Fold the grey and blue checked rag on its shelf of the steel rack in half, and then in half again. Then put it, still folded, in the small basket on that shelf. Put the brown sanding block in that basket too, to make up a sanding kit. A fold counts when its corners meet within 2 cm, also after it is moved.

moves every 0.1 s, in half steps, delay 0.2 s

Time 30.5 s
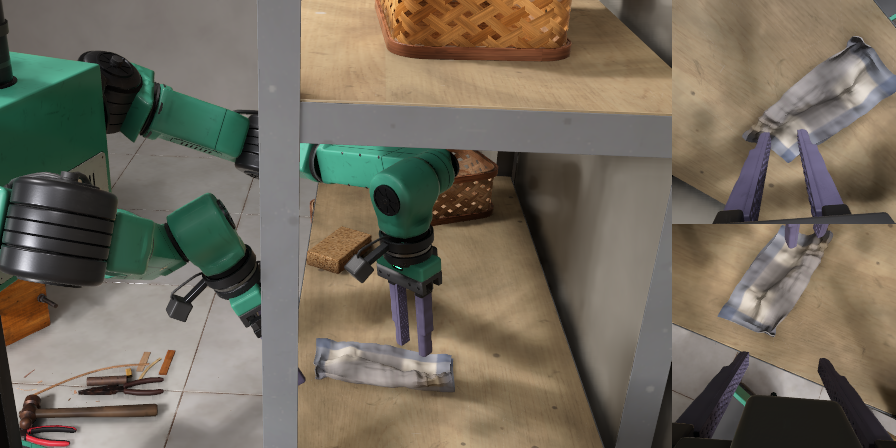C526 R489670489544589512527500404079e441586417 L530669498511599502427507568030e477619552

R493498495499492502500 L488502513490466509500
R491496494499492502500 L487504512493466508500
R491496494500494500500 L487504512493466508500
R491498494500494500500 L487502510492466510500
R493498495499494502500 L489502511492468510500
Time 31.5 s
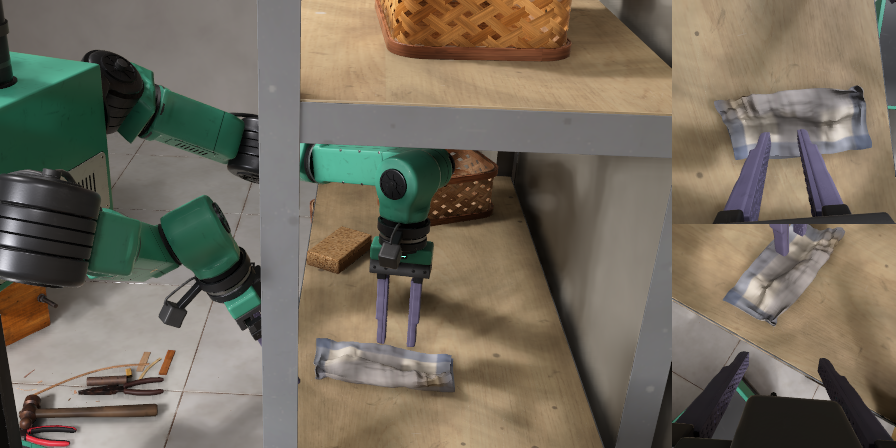C526 R486670487541590516538500407079e438584414 L525671503499599490401501517030e474623558

R498498499
hold
L497498501
L496502500
L494506498503500499500
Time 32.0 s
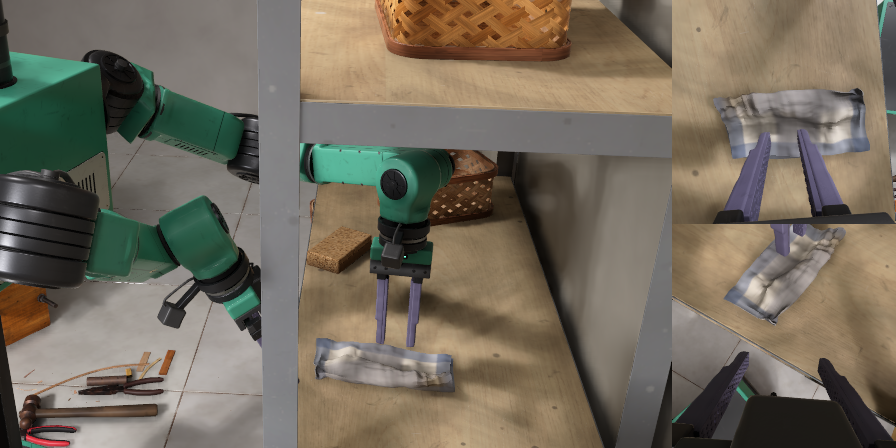C526 R486670487541590516538500407079e438584414 L525672504499599490401500515030e474623559

L493514497505500498500
L491520496507502499500
L490524498
L492522499504500500500
L494516500
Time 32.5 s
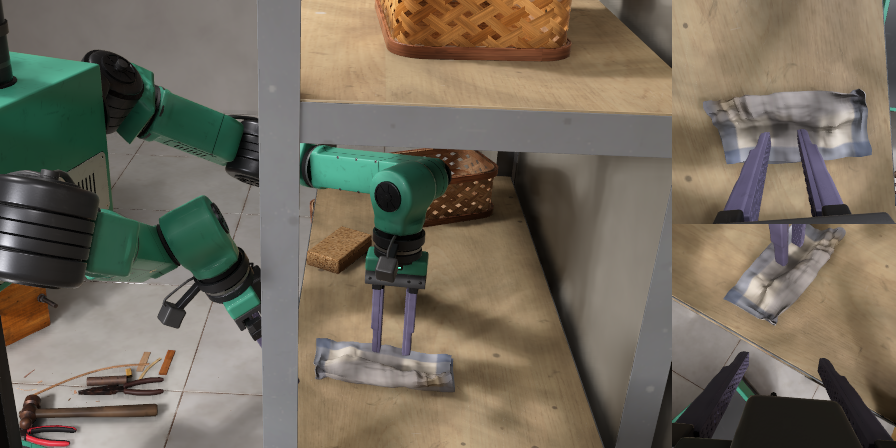C526 R486670487541590516538500407079e438584414 L523676503499600493401500516030e473624558

L496510499
hold
hold
hold
L500504500
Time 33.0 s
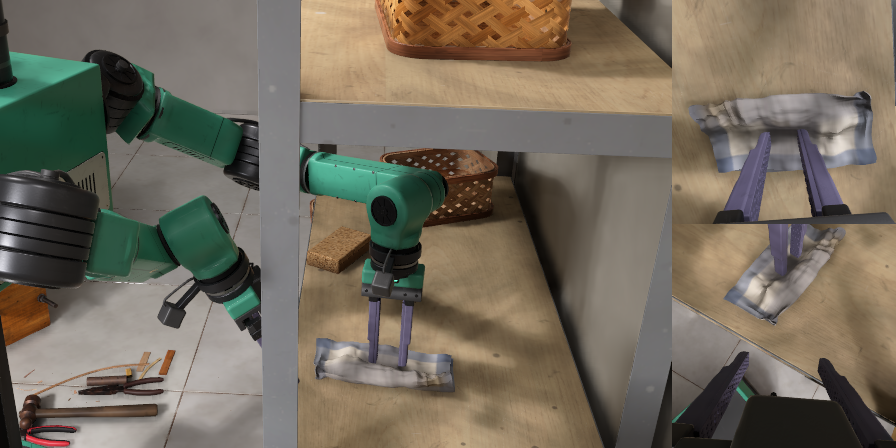C526 R486670487541590516538500407079e438584414 L523679503499600495401500516030e473625557

L500516500
L498520499
L498514499
L498508499
hold
hold
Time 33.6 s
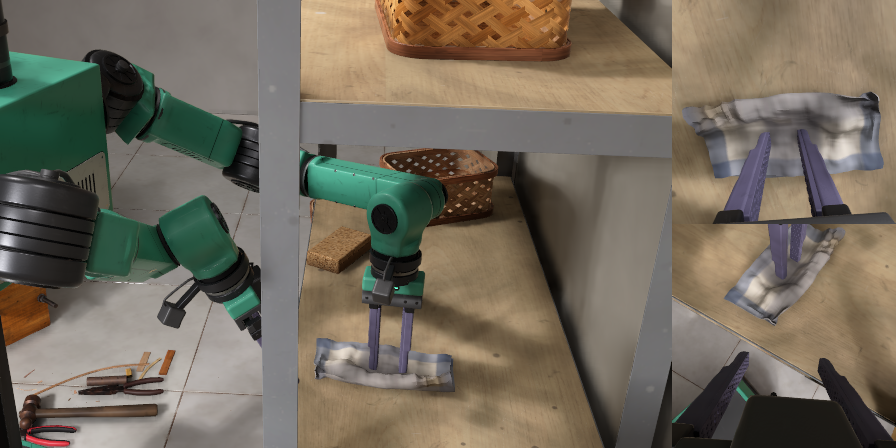C526 R486669487541590516538500407079e438584414 L523682503499600495401500516030e473626557

hold
L498506499
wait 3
L498506499500500500495
hold
hold
L498506499500500500495
hold
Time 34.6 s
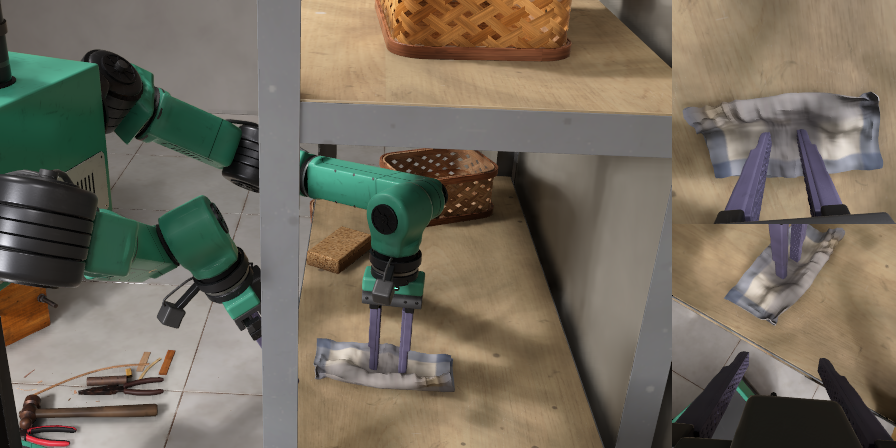C526 R486670487541590516538500407079e438584414 L523682503499600495401500516025e473626557

L498506499500500500495
hold
L497506501500500500495
hold
L497504501500500500497
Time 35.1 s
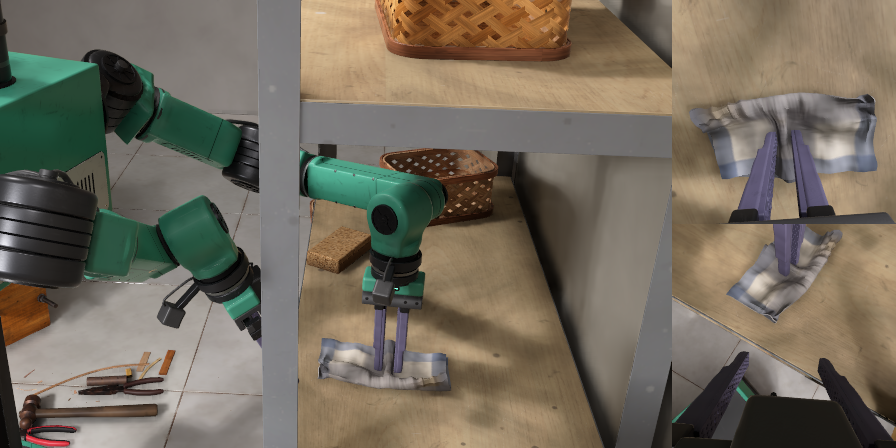C526 R486670487541590516538500407079e438584414 L523682503499600495401500515011e473626557

L497506501
L498506499500500500497
hold
L497506501
hold
